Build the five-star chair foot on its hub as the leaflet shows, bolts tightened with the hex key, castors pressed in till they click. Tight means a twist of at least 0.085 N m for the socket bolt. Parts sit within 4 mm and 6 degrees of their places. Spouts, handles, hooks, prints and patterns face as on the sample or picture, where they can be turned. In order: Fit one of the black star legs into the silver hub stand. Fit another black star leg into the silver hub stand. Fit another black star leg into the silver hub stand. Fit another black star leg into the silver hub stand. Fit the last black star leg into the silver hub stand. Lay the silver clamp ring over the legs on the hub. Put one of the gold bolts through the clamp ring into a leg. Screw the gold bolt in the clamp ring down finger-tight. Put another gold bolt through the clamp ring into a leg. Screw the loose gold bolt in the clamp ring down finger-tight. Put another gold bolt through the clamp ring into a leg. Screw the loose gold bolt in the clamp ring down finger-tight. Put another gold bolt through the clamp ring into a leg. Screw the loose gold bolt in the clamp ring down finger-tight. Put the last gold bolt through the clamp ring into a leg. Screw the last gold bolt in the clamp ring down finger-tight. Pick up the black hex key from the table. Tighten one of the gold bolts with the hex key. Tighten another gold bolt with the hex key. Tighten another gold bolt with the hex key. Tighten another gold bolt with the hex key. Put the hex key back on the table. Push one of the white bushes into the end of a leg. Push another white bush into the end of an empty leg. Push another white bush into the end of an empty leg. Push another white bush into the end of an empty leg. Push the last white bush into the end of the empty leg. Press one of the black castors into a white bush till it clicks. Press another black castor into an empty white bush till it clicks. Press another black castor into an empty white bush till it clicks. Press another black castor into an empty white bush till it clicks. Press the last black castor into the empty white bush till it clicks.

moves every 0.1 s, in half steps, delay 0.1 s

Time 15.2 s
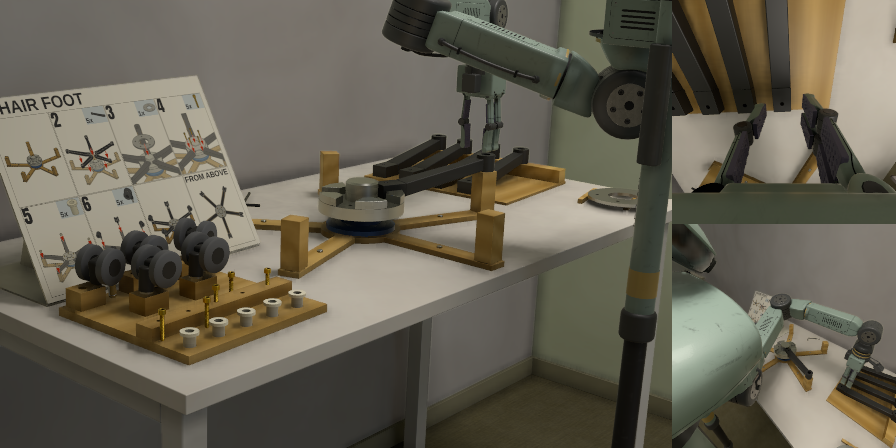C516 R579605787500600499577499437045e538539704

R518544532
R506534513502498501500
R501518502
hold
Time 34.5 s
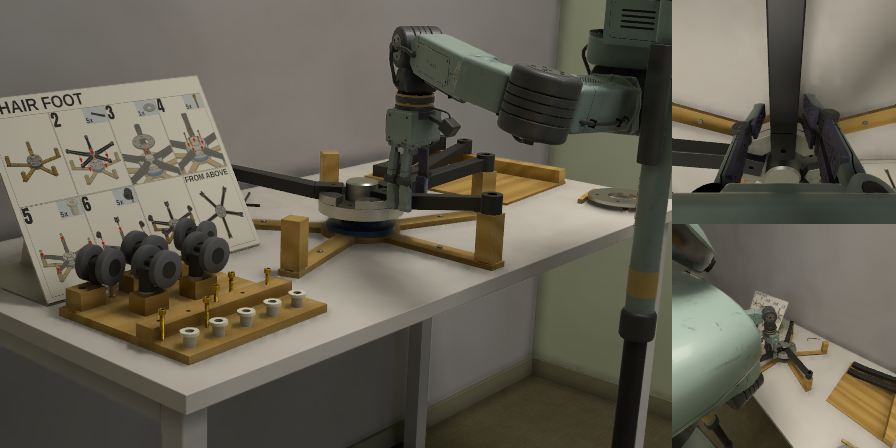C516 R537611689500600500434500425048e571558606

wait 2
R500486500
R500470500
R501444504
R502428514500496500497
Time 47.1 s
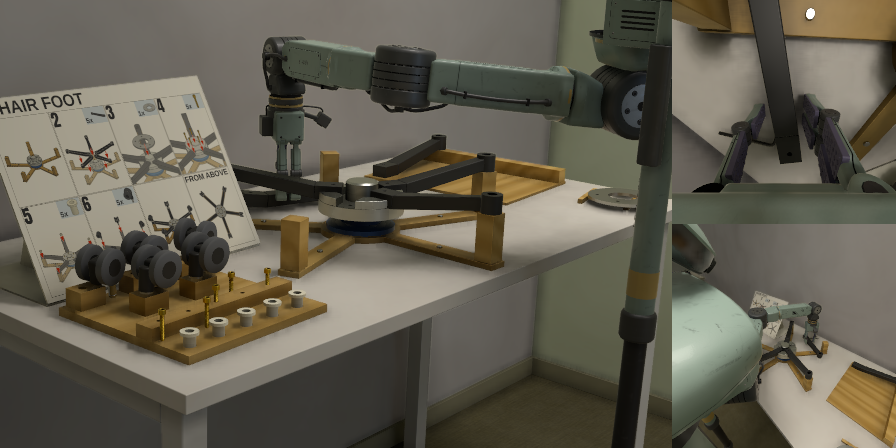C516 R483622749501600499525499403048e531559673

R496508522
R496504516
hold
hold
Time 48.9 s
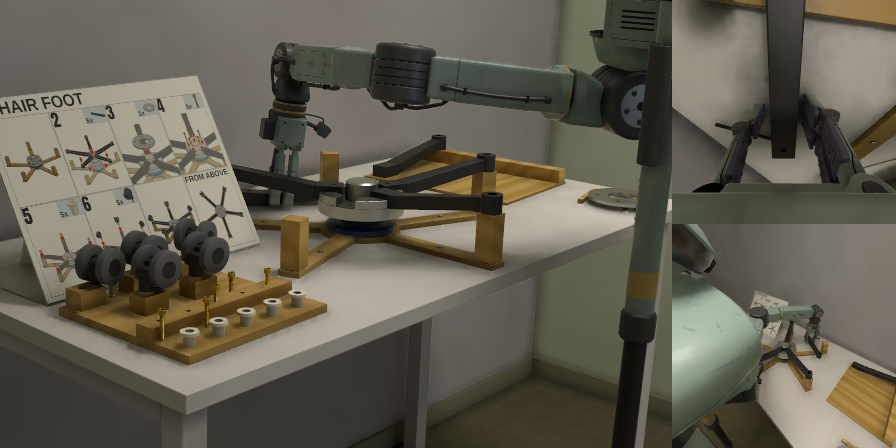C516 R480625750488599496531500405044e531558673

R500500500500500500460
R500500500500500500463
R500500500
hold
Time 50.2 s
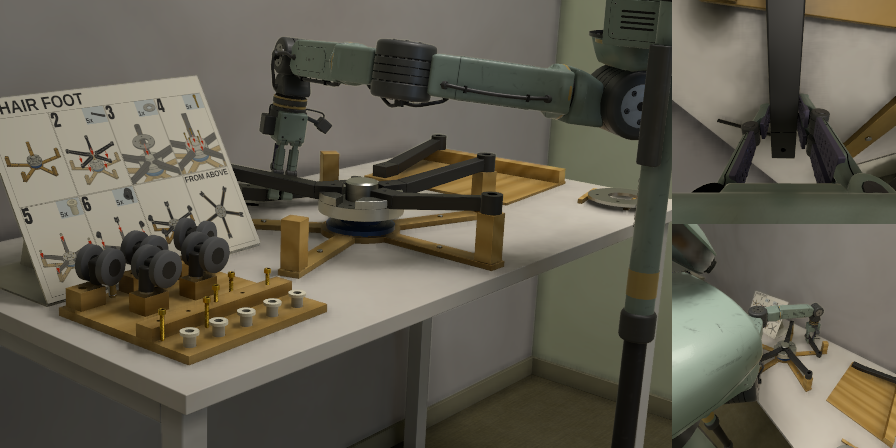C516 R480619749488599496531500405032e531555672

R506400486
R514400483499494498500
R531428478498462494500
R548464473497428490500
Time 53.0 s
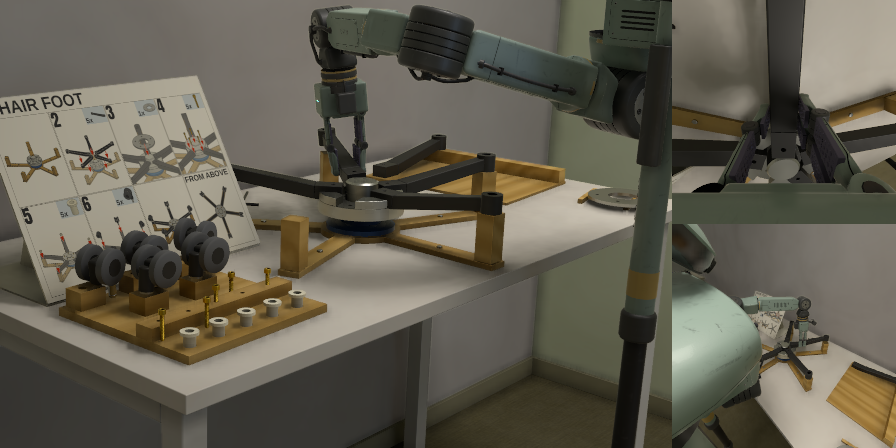C516 R512607732512599504597487522032e540543647

R500504500499500511500
R502506499498502515500
R502508499498500513500
R502508501497500511500
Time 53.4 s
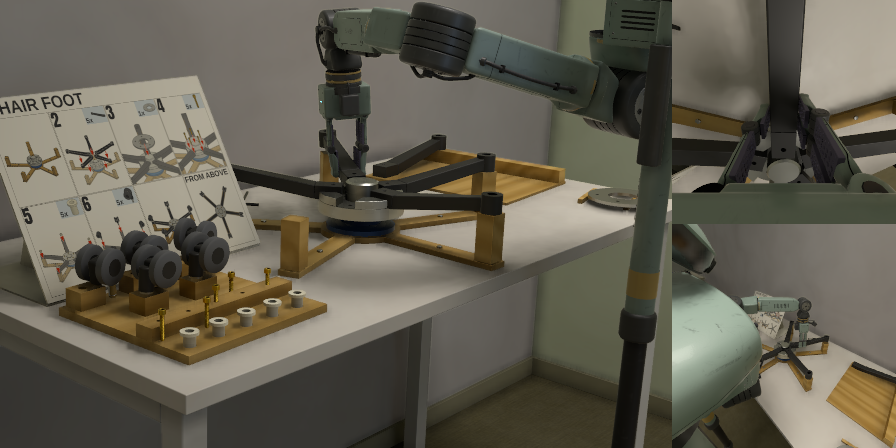C516 R512608732506600503597494522032e541542647

R502508501498500509500
R502508501
R502506499501500502500
R500504500
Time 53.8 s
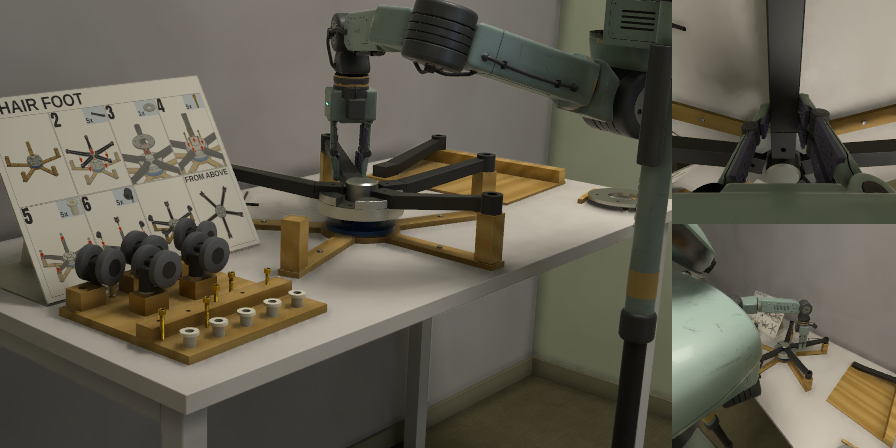C516 R512610732500600501597500522032e541540647

hold
hold
hold
R500500500500500500516
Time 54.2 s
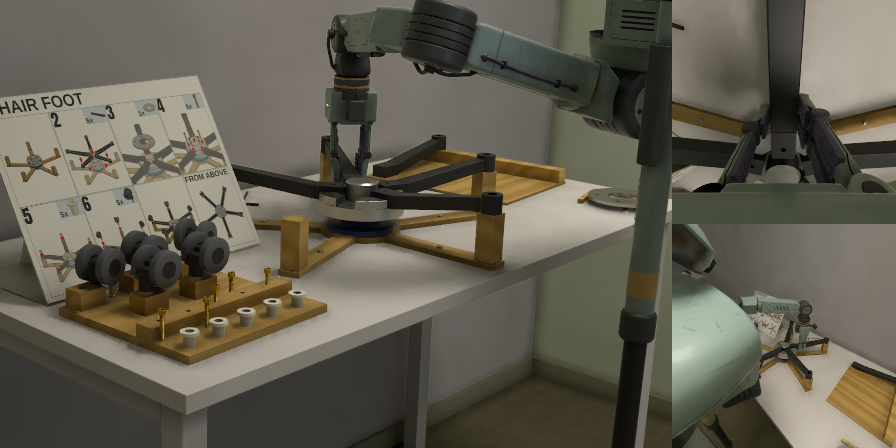C516 R512610732500600501597500522032e541540647

R500502500
hold
hold
hold
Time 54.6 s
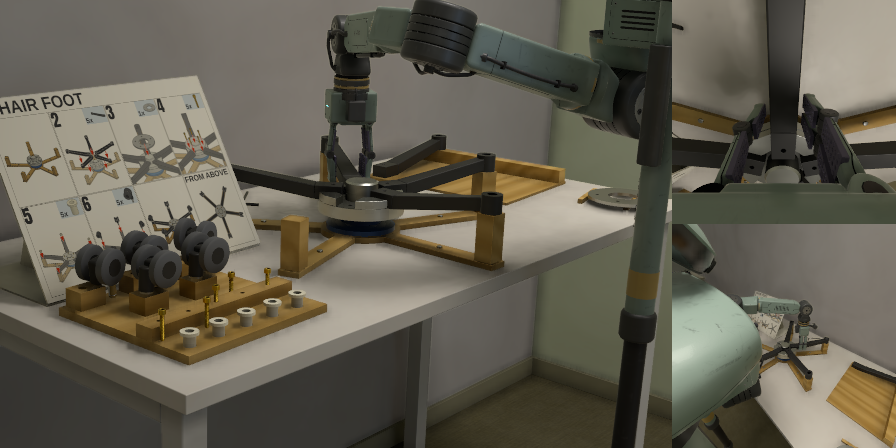C516 R512611732500600500597500522048e541541647

hold
R500488500
R500472500
R501444504
R504428513500502500497e499490511
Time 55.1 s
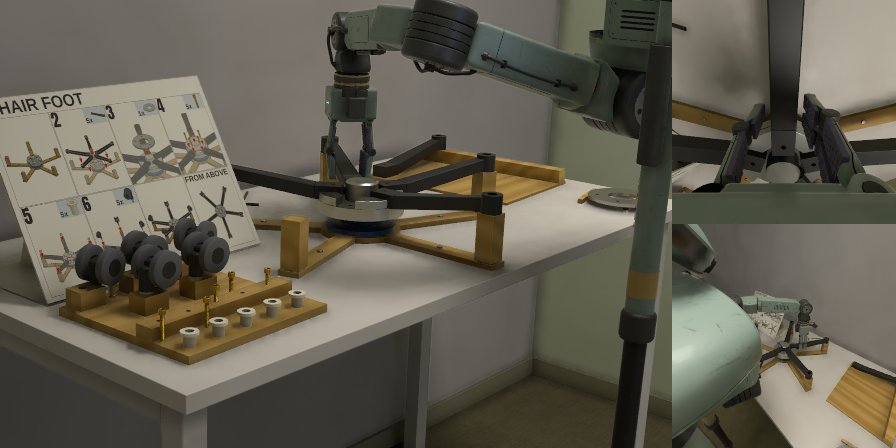C516 R512608732500600501597500522048e542539647

R514438548500512500500e484500538
R526462586500524500500e474500573
R536482612498532501500e470498597
R538492620498534501500
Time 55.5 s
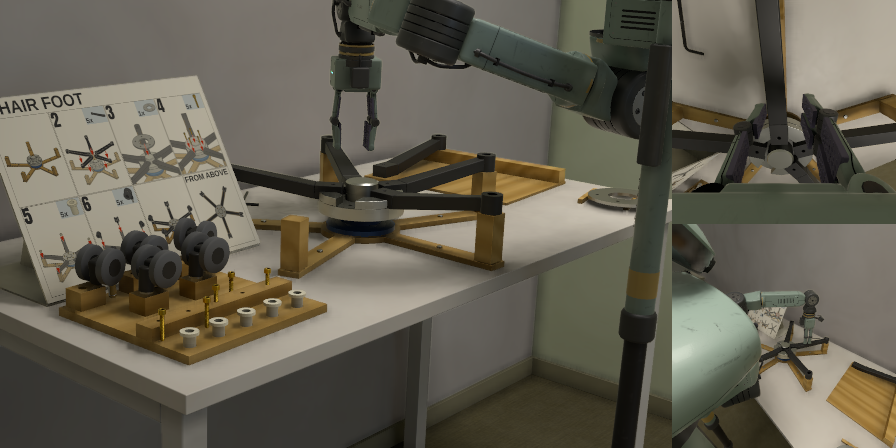C516 R515596742499600501599500514045e539538654

R539500622500534500500
R539506622502532499500
R539510624502532499500
R536514621500532500500
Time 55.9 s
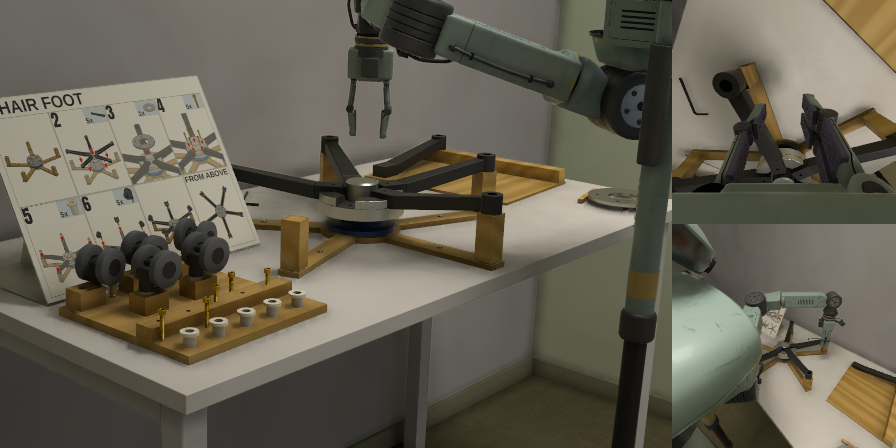C516 R523595767500600500600500490045e535539677

R537518623500534500500
R538520620502532501500
R539524622502534501500
R536526619502532501500
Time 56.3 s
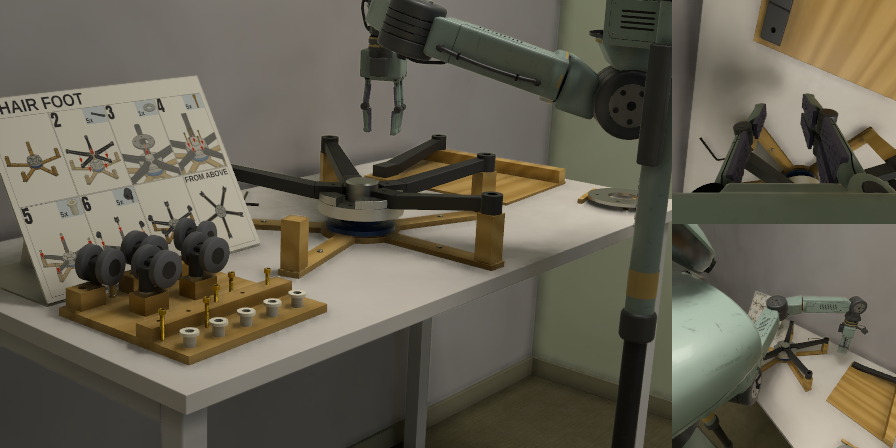C516 R531599792501600500595499468045e536542702

R535530617500532500500
R533534611501530502500
R528542592502526501500
R520546565502520501500
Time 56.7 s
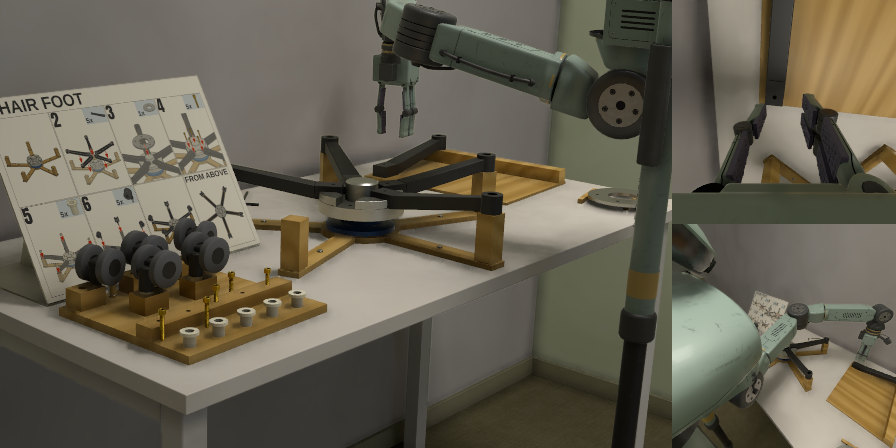C516 R538605816501600499585499447045e544548726

R508542535
R502534514
R496518501
hold
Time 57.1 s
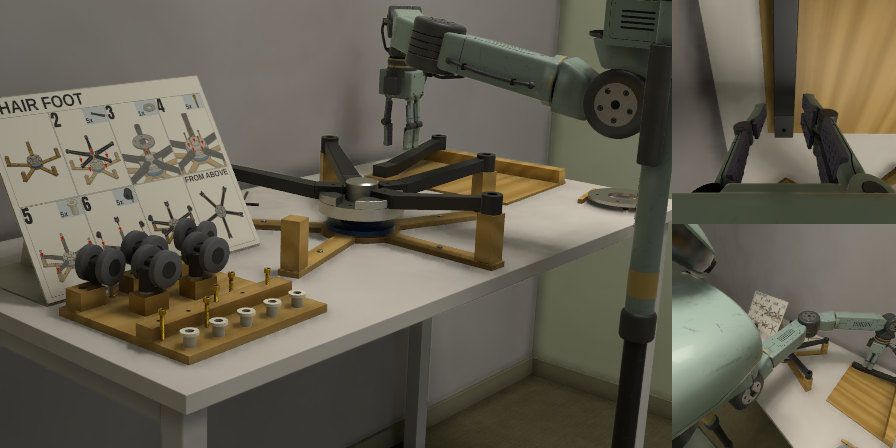C516 R541613825500600499580499440045e549553735

hold
R500500500
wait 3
R502510499
R502522499500502500500
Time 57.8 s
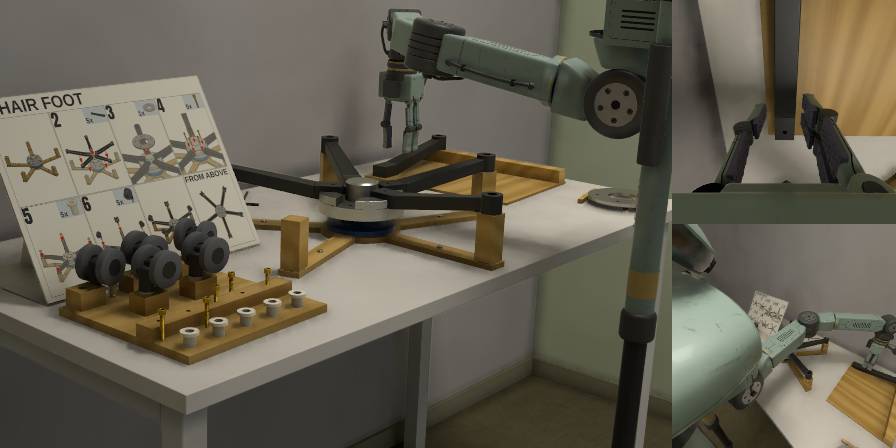C516 R541614825500600500580500440045e549554735

R502536499
R500540500
R500538500
R499530498
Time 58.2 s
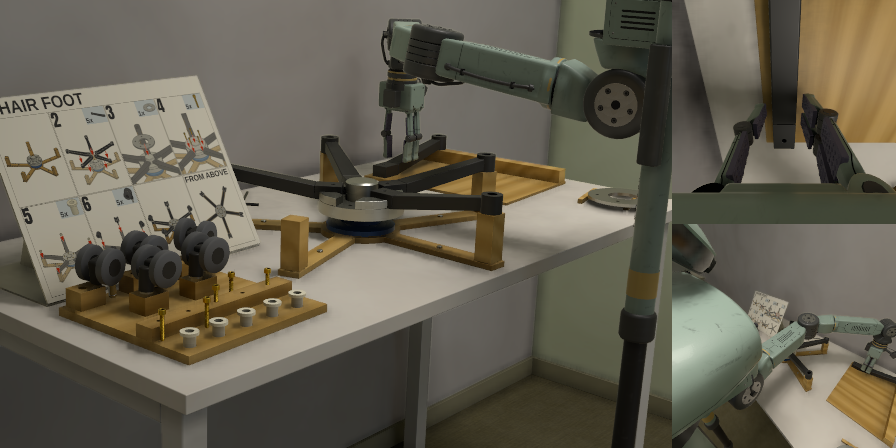C516 R541621825500600500579500439045e548558734

R500516500
R500504500
hold
R502500499500500500460
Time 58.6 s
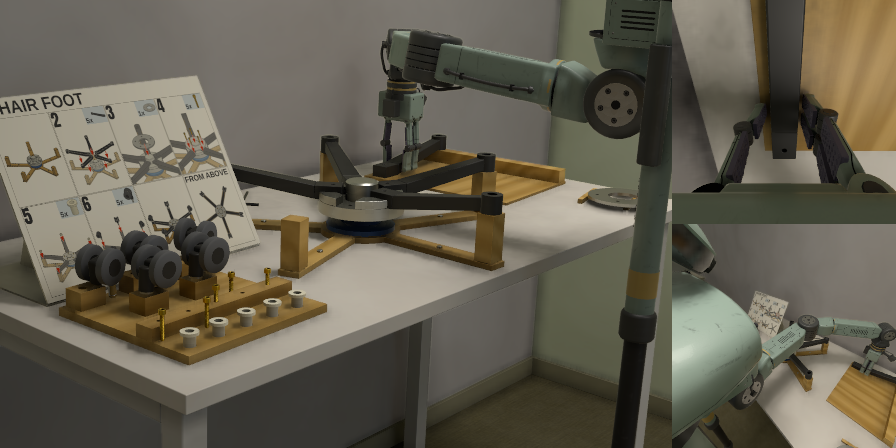C516 R541624824500600500579500439045e548559734

R500500500500500500460
R500500500500500500460
R500500500500500500460
hold
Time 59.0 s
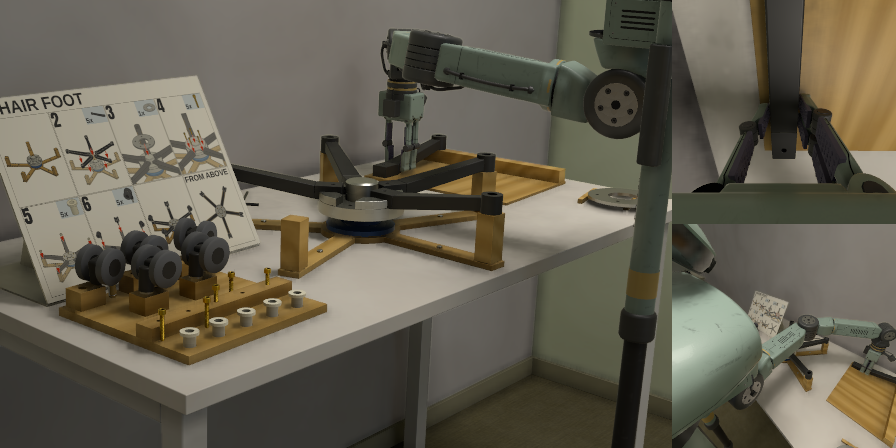C516 R541624824500600500579500439033e548559734

hold
hold
hold
hold
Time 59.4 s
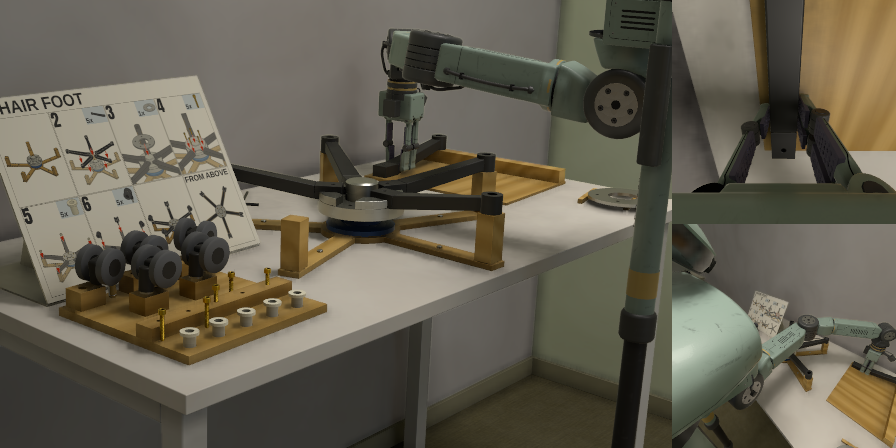C516 R541624824500600500579500439032e548559734

hold
R500488500
R499472498
R500446492500498500500
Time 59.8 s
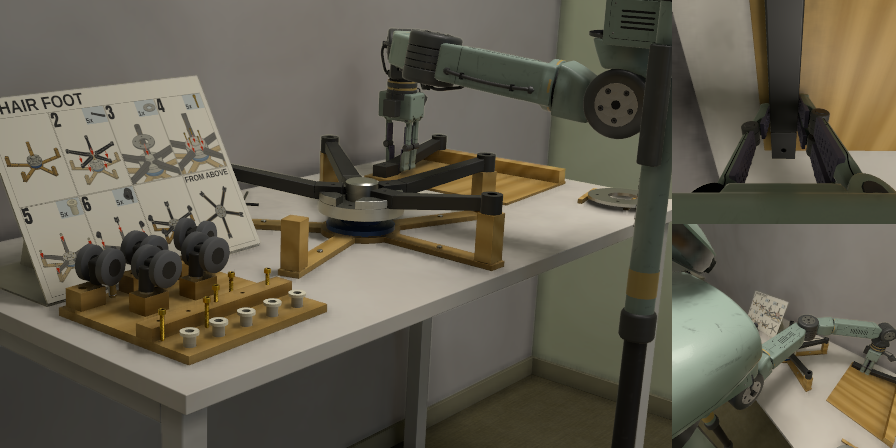C516 R541624824500600500579500439032e548559734

R499428475502490499500
R499428442501462498500
R500442408499434496500
R497452386498418494500
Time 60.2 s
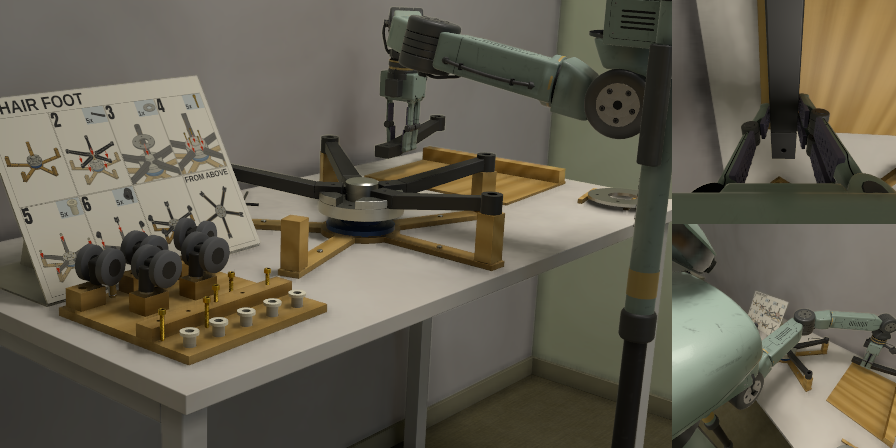C516 R541610816500600501589500454032e542549723

R497458380498418494500
R496464374498416494500
R494468376498418494500
R489470374500416494500
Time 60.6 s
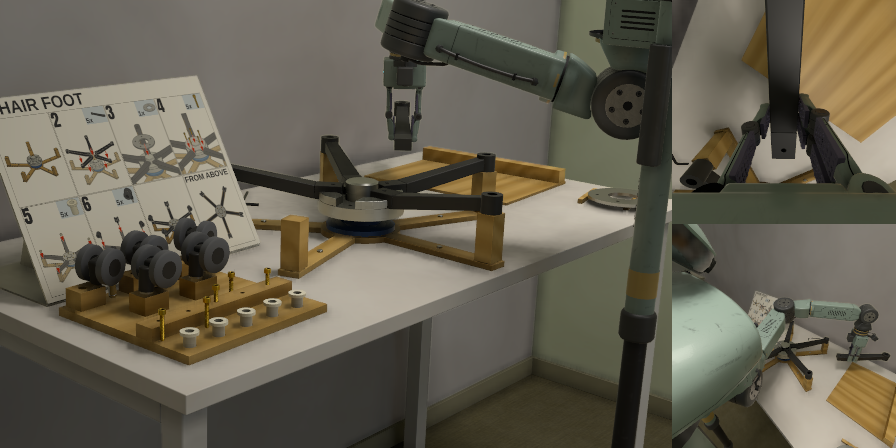C516 R541602792502600501599498510032e536540697

R487474374500416494500e494480370
R481478374501416496500e500496366
R477482373501416496500e512494367
R473484375501416498500e522496366
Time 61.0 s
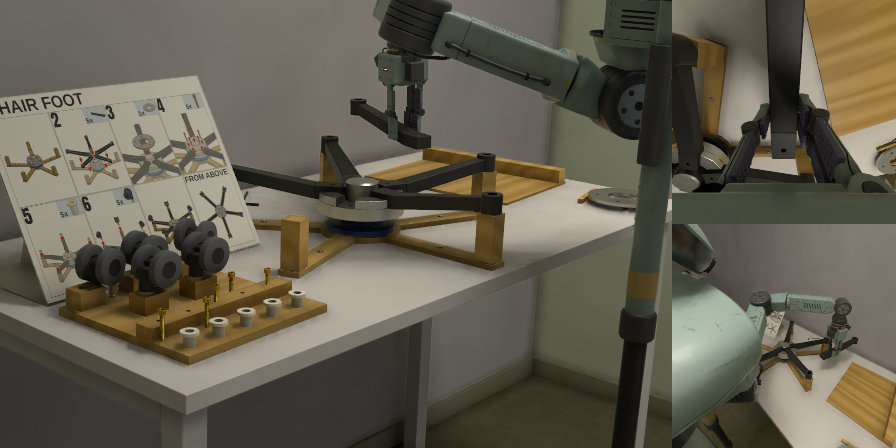C516 R538597766503600504577495564032e536537670

R473486375501416498500e527510369
R469490376501416498500e537508374
R465492377503416497500e552496380
R463494377503416497500
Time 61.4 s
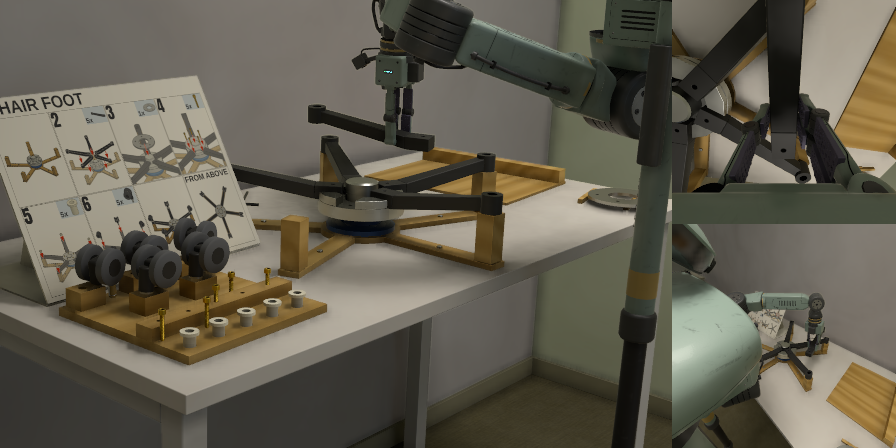C516 R532594741501600508527492596032e544538643

R461498378501418498500
R456502380502416499500
R452506383502418501500e570500419
R448510382501418502500e559526424
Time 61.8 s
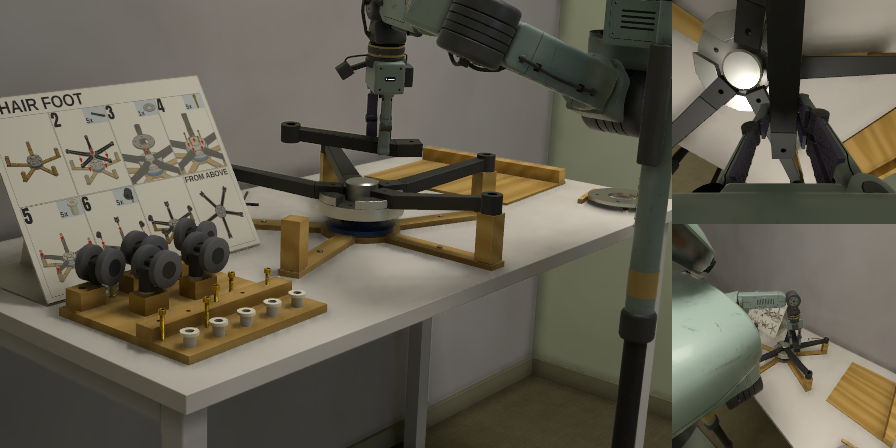C516 R525594719498599510476490597032e555536627

R447514386501420502500e552528438
R445516387501418502500
R448516397501426502500
R459524418501440502500
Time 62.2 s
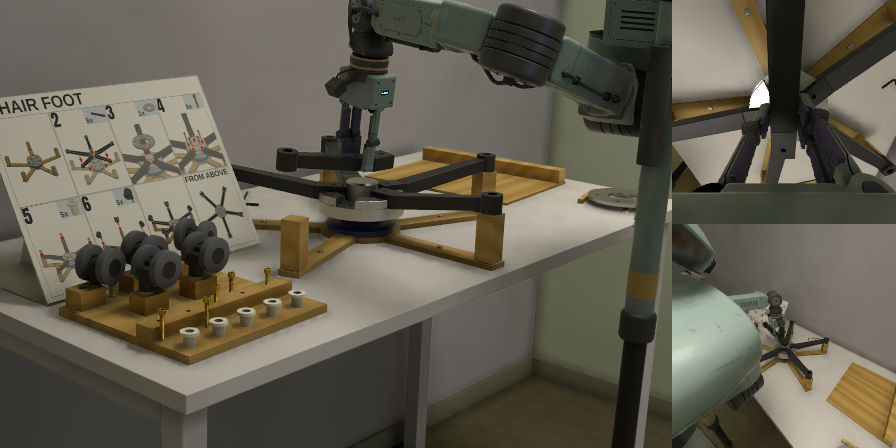C516 R514597695492599508426488567032e567540614

R471532446501460502500
R485534471499478502500
R495528489
R500518500
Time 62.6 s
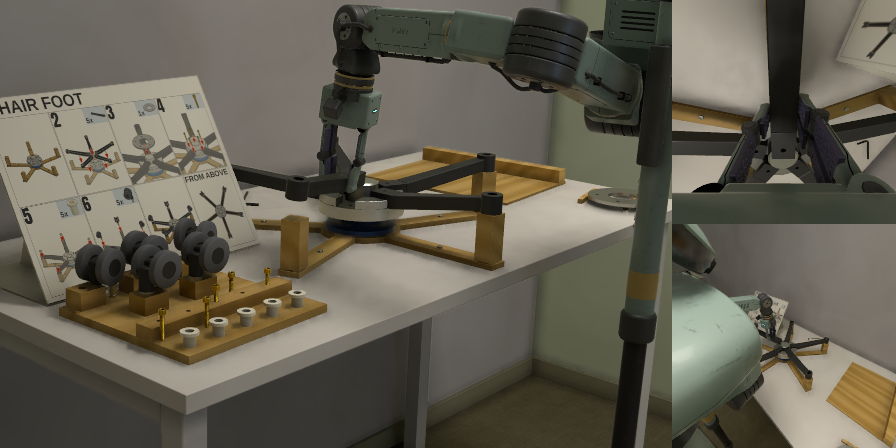C516 R507603682488599506409487539032e573541609

hold
hold
R500498500
hold
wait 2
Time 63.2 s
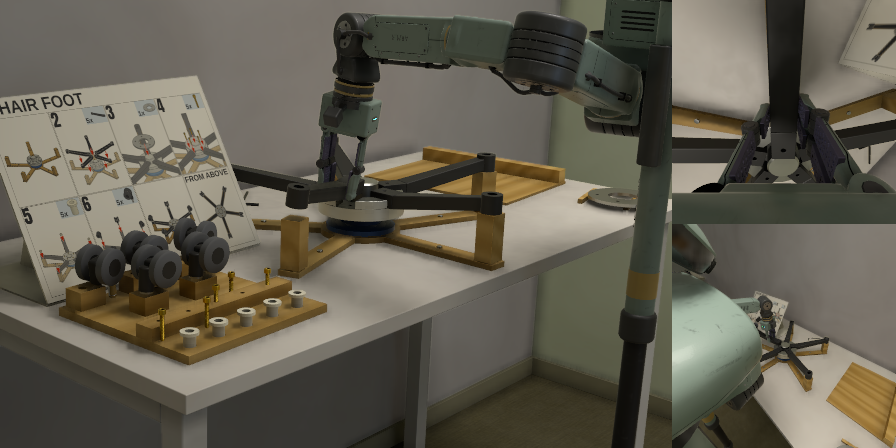C516 R507605682488599506409487540032e572541609

R500500500
R501504502498500501500
R501508502
R501508502499500502500
R502506499
R504504499
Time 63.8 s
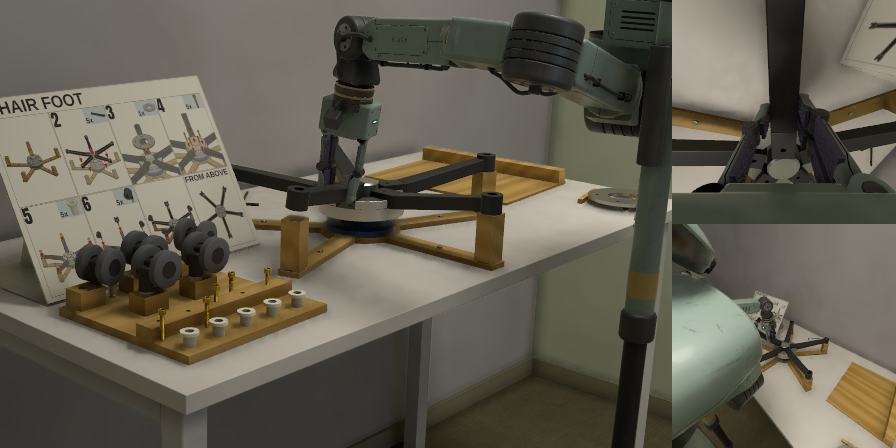C516 R508606682488599505409487540032e572542609

R502504499497500497500
R500504500495500491500
R498504501493500485500
R498508501494500487500
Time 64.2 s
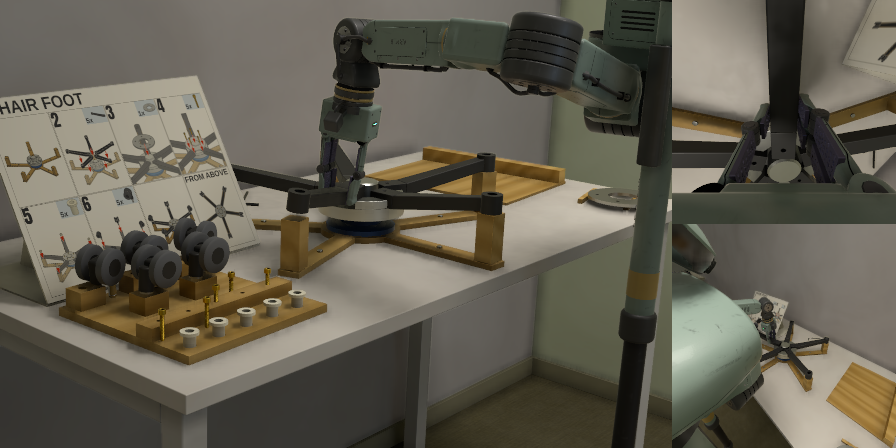C516 R508607682490599503409489540032e571542610

R498510501493500490500
R498510501496500493500
R498508501496500495500
R498506501
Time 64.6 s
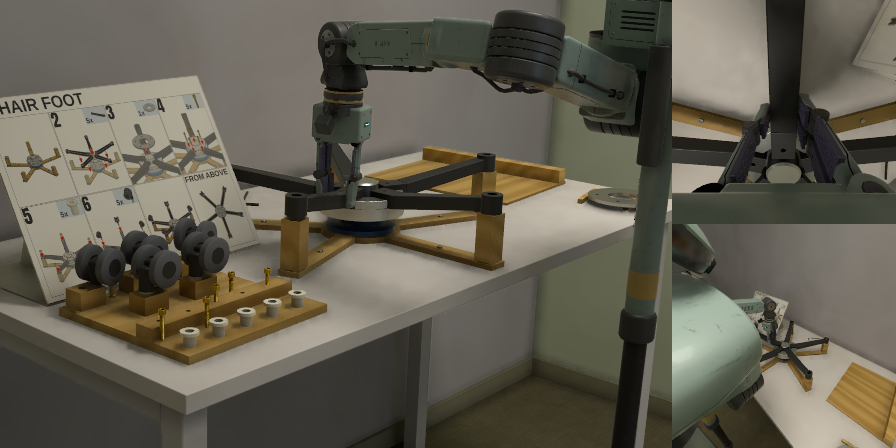C516 R507609683498600500408499540032e566541614

hold
R500500500
hold
hold
R500500500500502500516
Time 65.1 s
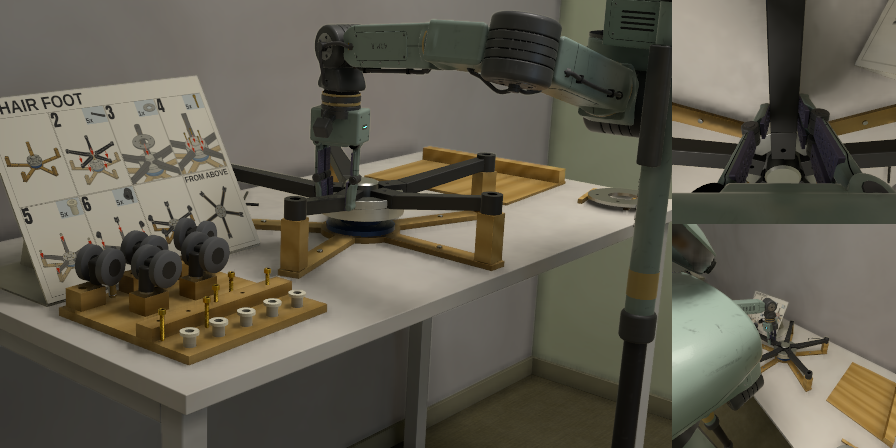C516 R507610683499600499408500540032e565542614

hold
R500500500500500500500
hold
hold
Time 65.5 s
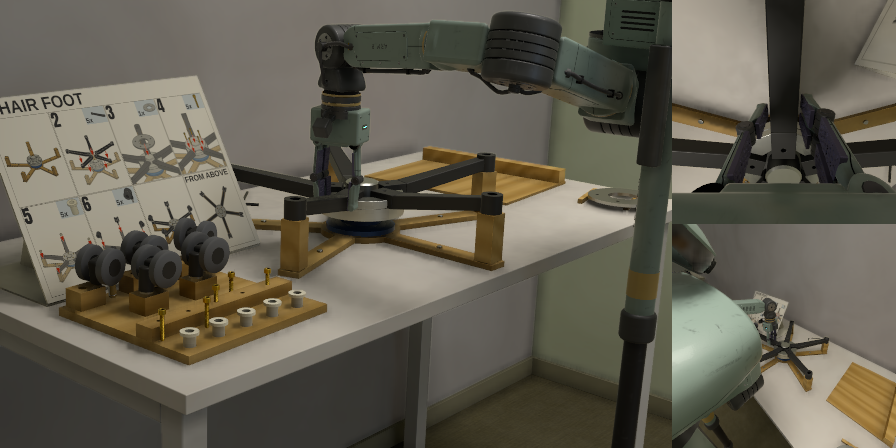C516 R507610683499600499408500540048e565542614

hold
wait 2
R500488500
R500472500
R502444501
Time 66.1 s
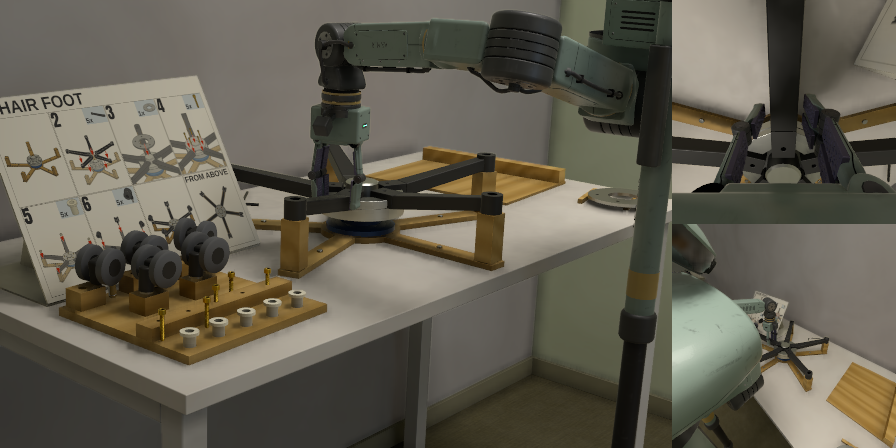C516 R507609683499600499408500540048e566542614

R513426509500502500508
R543428531500510500500e510470505
R574444553499520498500e498504499
R595458567499526498500e490514501
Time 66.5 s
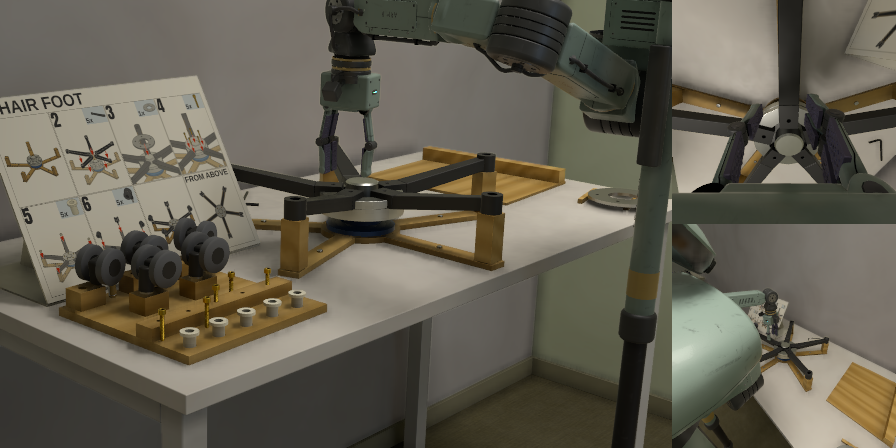C516 R513595687499600499410499544056e568535615

R603468573499528498500
R606472575499528498500
R607476577501528498500
R608480576501528498500e474482533
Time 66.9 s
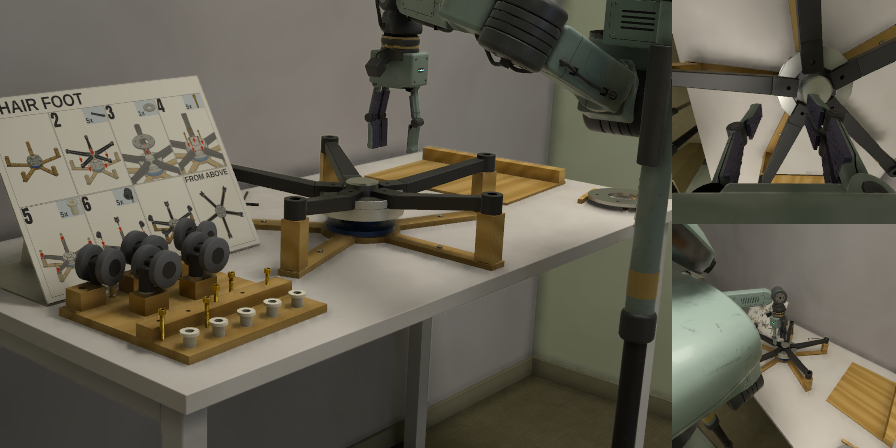C516 R533588701499600499420500560056e566535617

R611484577501530498500e451508544
R609490578501530498500e441510555
R607496579501528498500e445492569
R611502577499528498500e449474582
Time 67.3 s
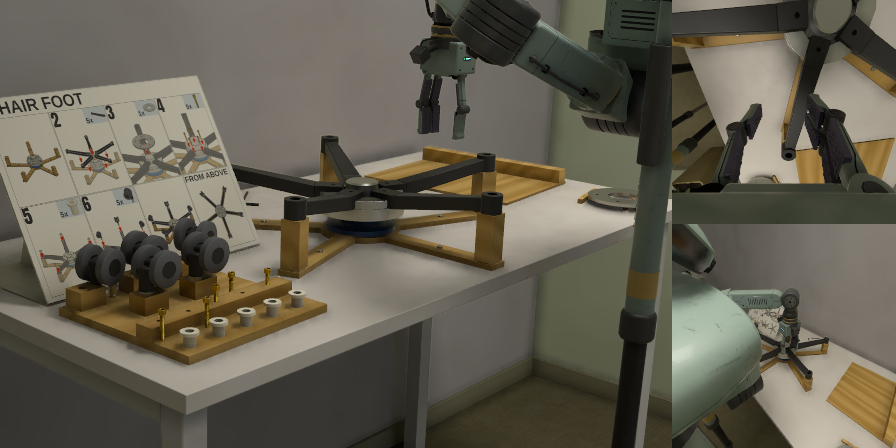C516 R558585719499600499436500577056e555532629

R608506576501528498500e439494602
R608510576501528498500e436498613
R607512577501528498500e439504631
R609514578501528498500e449500649
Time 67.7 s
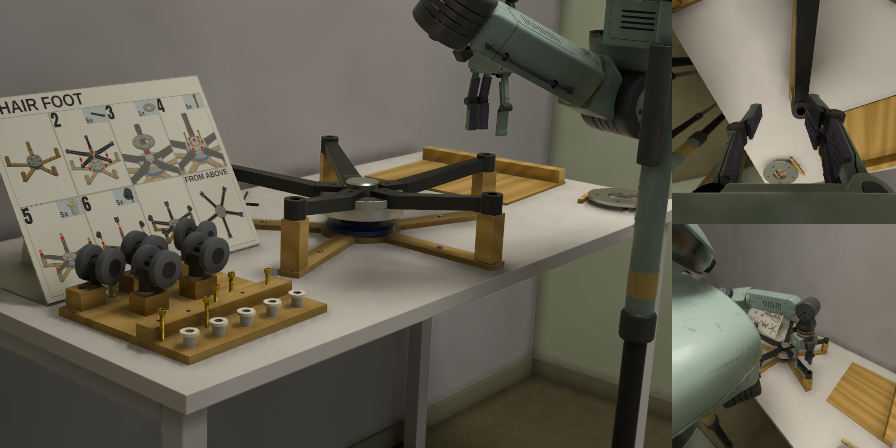C516 R580587734499600499453500588056e543530653

R607516577501526498500e465498655
R607520577502526499500e475506666
R608526576502528499500e493506671
R608530576501528498500e512500666
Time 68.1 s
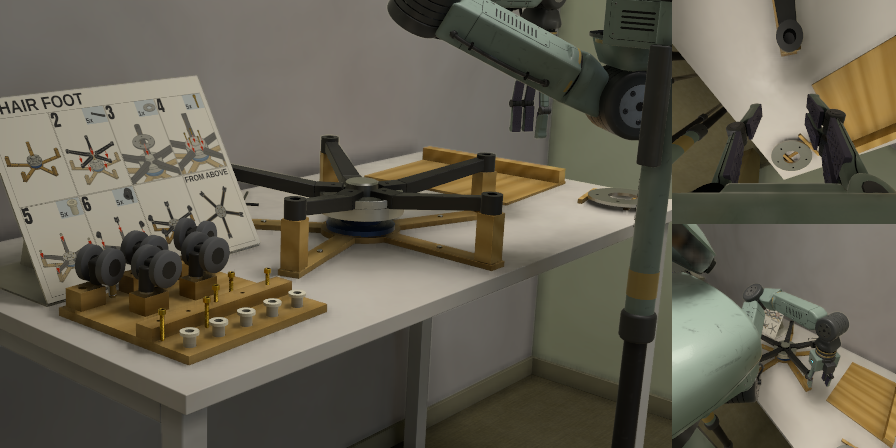C516 R599590748499600499468500595056e539529677

R604534575501528498500e522520665
R603538573501528498500e533532659
R606546575501528498500e550528652
R603548573502528499500e562518636
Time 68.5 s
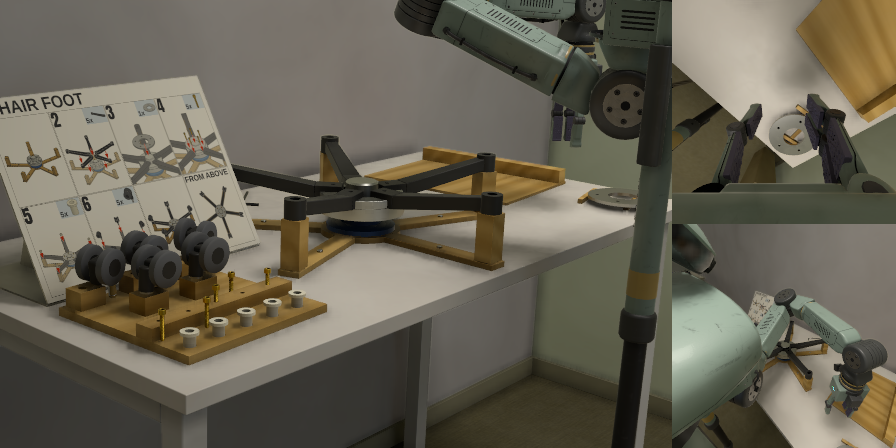C516 R620597763499600499487501599056e543532711

R601550572502528499500
R601552572501528498500
R596554569501526498500
R577554556504522499500
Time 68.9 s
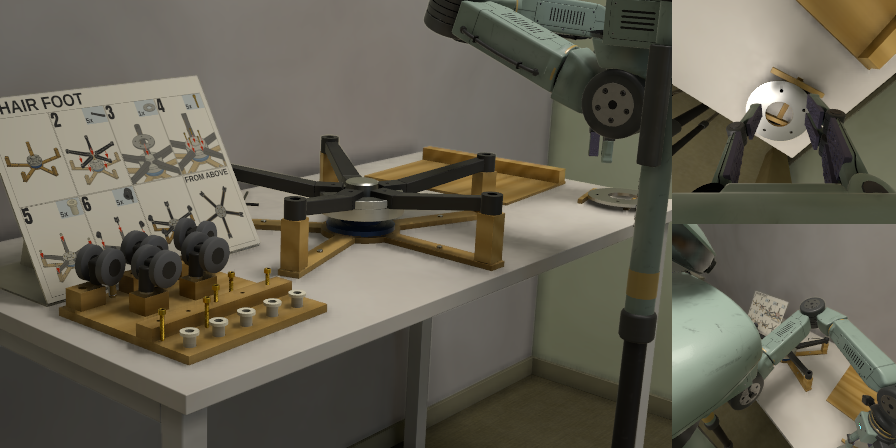C516 R643609779500600499509501600056e561538742

R558554541504516499500
R532546524502510499500
R512536511
R501522504
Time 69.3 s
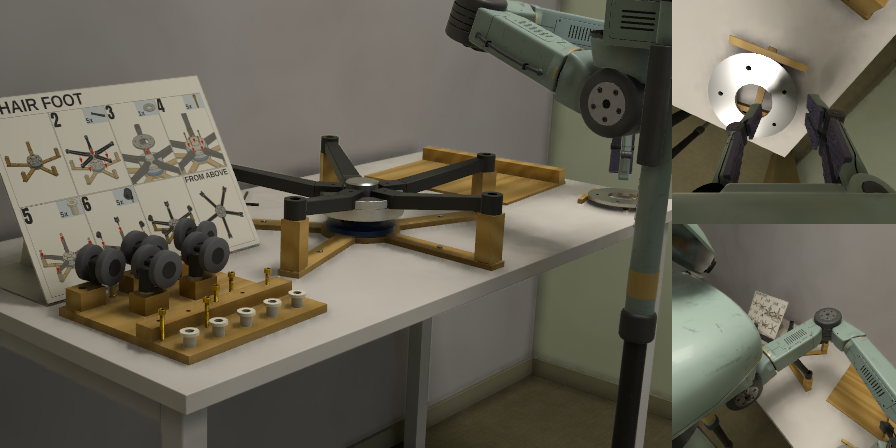C516 R651617784499600499517501599056e568542750

hold
hold
hold
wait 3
R502510499
